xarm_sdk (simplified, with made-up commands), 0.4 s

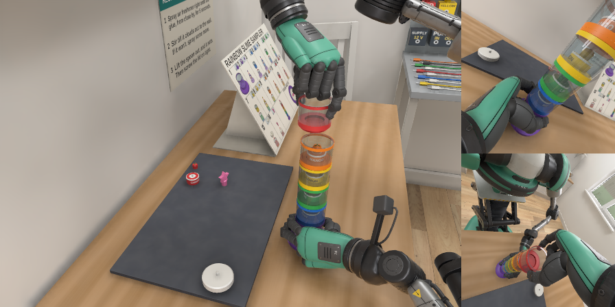R 449 -113 298, 1 0 -100, -64 77 0, 32, tips 15 15 124, 15 79 125, 6 45 63, -10 43 56, -22 42 51. L 445 -115 39, 9 -93 -36, -99 -10 1, 39, tips 15 -16 124, 23 -68 125, 6 -73 125, -10 -44 55, -22 -42 51. Base. Camera 536 456 558, 9 -84 -53, -100 -7 -4
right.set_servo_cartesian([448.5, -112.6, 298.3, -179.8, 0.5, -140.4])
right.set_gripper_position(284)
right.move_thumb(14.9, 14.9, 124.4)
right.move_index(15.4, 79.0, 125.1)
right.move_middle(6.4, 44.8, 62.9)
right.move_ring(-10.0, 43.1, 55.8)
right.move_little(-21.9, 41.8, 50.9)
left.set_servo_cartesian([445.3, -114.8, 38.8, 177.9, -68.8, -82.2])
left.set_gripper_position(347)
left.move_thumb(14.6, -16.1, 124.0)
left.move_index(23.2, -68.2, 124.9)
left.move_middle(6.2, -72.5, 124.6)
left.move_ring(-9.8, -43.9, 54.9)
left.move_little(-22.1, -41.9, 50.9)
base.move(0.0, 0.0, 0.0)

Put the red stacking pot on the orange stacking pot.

right.set_servo_cartesian([440.7, -98.4, 302.0, -179.8, 0.1, -128.5])
right.set_gripper_position(148)
right.move_thumb(16.5, 35.2, 120.9)
right.move_index(17.1, 60.3, 121.6)
right.move_middle(6.4, 44.8, 62.8)
right.move_ring(-10.3, 42.4, 55.9)
right.move_little(-21.4, 41.4, 50.9)
left.set_servo_cartesian([445.3, -114.9, 38.8, 177.2, -69.0, -81.5])
left.set_gripper_position(217)
left.move_thumb(16.5, -51.2, 114.0)
left.move_index(21.4, -51.7, 119.5)
left.move_middle(5.8, -56.6, 119.4)
left.move_ring(-9.9, -43.6, 55.0)
left.move_little(-21.8, -41.9, 51.0)
base.move(0.3, -0.1, 0.0)
